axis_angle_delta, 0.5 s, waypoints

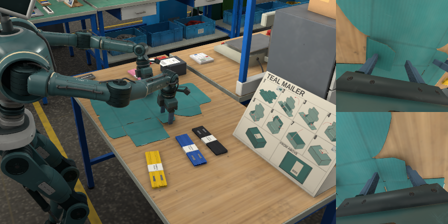R 588 -166 23, -1 15 -99, 1 -99 -15, 75. L 585 66 42, 1 -27 -96, 0 -96 27, 75. Base. Camera 83 -1348 849, 34 78 -53, 91 -41 -1

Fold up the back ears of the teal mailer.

right position: 0.0 0.8 3.0; rotation: 1.00 0.02 0.00 14.8; gripper: 7.5
left position: 0.1 -0.4 -2.1; rotation: 0.62 -0.78 0.03 0.3
base: 0.0 0.0 0.0
